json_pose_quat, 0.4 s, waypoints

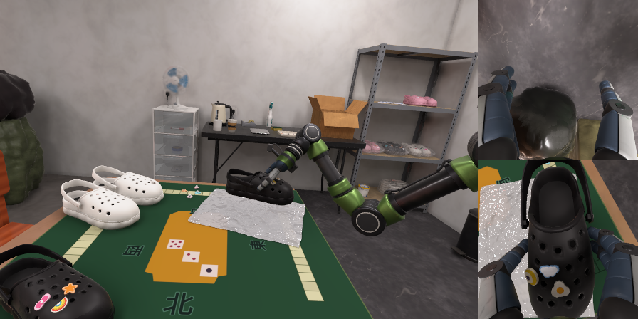R 628 -499 839, 56 -18 -81, -31 -95 0, 86, tips 0 -51 145, 12 50 147, -12 54 147. L 564 220 372, 20 0 -98, -98 0 -20, 126, tips 0 75 145, 12 -74 147, -12 -74 147. Camera 777 384 1192, -6 -95 -29, -100 3 8
{"right": {"position": [0.628, -0.499, 0.839], "rotation": [0.048, 0.939, -0.149, 0.305], "gripper": 0.086, "thumb": [0.000, -0.051, 0.145], "index": [0.012, 0.050, 0.147], "middle": [-0.012, 0.054, 0.147]}, "left": {"position": [0.564, 0.220, 0.372], "rotation": [0.073, -0.704, 0.703, -0.072], "gripper": 0.126, "thumb": [0.000, 0.075, 0.145], "index": [0.012, -0.074, 0.147], "middle": [-0.012, -0.074, 0.147]}}

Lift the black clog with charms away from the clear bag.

{"right": {"position": [0.649, -0.356, 0.850], "rotation": [0.043, 0.943, -0.131, 0.304], "gripper": 0.072, "thumb": [0.000, -0.018, 0.140], "index": [0.012, 0.022, 0.144], "middle": [-0.012, 0.025, 0.145]}, "left": {"rotation": [0.072, -0.704, 0.703, -0.072]}}
